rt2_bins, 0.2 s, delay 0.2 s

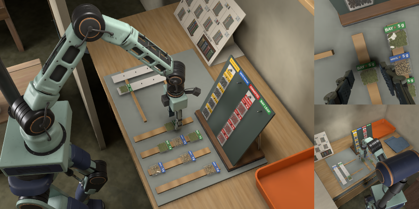R 510 119 65, 0 1 -100, 30 -95 -1, 57. Base. Camera 416 -723 1303, 2 60 -80, 100 -7 -3

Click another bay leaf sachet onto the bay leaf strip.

0 128 129 121 128 128 129 150 128 128 128
